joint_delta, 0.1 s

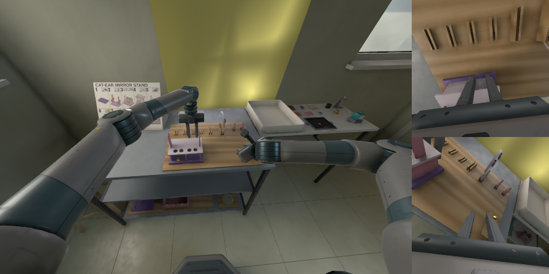R joints 72 51 -90 133 -153 82 56, 612 -220 71, 70 2 -71, 37 -86 34, 33. L joints 82 6 -83 50 88 -98 -134, 710 36 51, -21 -1 -98, 2 -100 0, 30. Torso joints 619. Base. Head -3 42. Camera 140 -6 590, 74 -4 -67, -5 -100 0

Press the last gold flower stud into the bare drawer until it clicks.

R452561570464517431637500 L500500500499500500499500 B500500500 E501500
